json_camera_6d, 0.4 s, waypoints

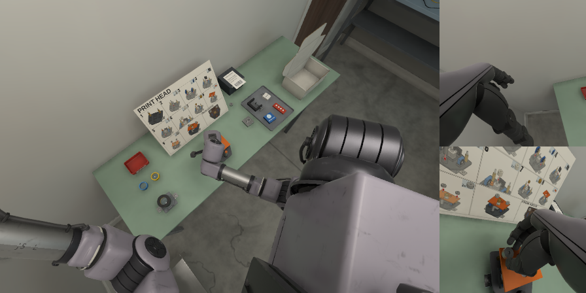R -51 -6 894, 0 38 92, -13 -92 38, 20, tips 9 29 124, 22 65 125, 5 63 125, -12 43 56, -28 40 51. L -465 162 382, 0 38 93, 92 37 -15, 96, tips 15 12 123, 26 -105 124, 5 -106 125, -16 -106 122, -40 -102 103. Base. Head -66 68. Camera 1764, 0 -38 -93
{"right": {"position": [-0.051, -0.006, 0.894], "rotation": [-0.992, 0.118, -0.045, -0.126, -0.917, 0.377], "gripper": 0.020, "thumb": [0.009, 0.029, 0.124], "index": [0.022, 0.065, 0.125], "middle": [0.005, 0.063, 0.125], "ring": [-0.012, 0.043, 0.056], "little": [-0.028, 0.040, 0.051]}, "left": {"position": [-0.465, 0.162, 0.382], "rotation": [0.402, -0.849, 0.344, 0.916, 0.372, -0.151], "gripper": 0.096, "thumb": [0.015, 0.012, 0.123], "index": [0.026, -0.105, 0.124], "middle": [0.005, -0.106, 0.125], "ring": [-0.016, -0.106, 0.122], "little": [-0.040, -0.102, 0.103]}, "base": [0.000, 0.000, 0.000], "head": [-1.158, 1.185]}

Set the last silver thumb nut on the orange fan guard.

{"right": {"position": [0.009, -0.147, 0.915], "rotation": [-0.986, 0.154, -0.063, -0.167, -0.911, 0.376], "gripper": 0.027, "thumb": [0.014, 0.026, 0.125], "index": [0.022, 0.068, 0.126], "middle": [0.005, 0.068, 0.126], "ring": [-0.012, 0.040, 0.066], "little": [-0.027, 0.037, 0.060]}, "left": {"position": [-0.465, 0.162, 0.382], "rotation": [0.402, -0.849, 0.344, 0.916, 0.372, -0.150], "gripper": 0.096, "thumb": [0.015, 0.012, 0.123], "index": [0.026, -0.105, 0.124], "middle": [0.005, -0.106, 0.125], "ring": [-0.016, -0.106, 0.122], "little": [-0.040, -0.102, 0.103]}, "base": [0.000, 0.000, 0.000], "head": [-1.158, 1.185]}
